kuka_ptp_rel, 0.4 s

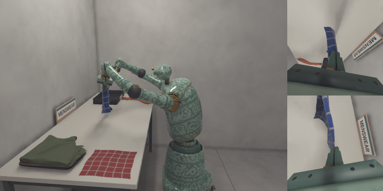R joints 136 26 -83 73 -104 98 -73, 668 -79 1066, 35 40 -85, 92 0 38, 2. L joints 136 32 -81 67 149 -110 -10, 661 151 1069, 22 -44 -87, 97 8 21, 2. Torso joints 118. Base. Camera 252 1713 1436, 7 -97 -25, -100 -7 0

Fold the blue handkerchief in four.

R: PTP_REL {A1 -0.45, A2 0.52, A3 0.68, A4 0.26, A5 0.57, A6 -0.46, A7 0.33}
R: GRIP(0.0)
L: PTP_REL {A1 -1.94, A2 -0.10, A3 2.97, A4 -2.20, A5 1.78, A6 -2.09, A7 -8.08}
L: GRIP(1.3)
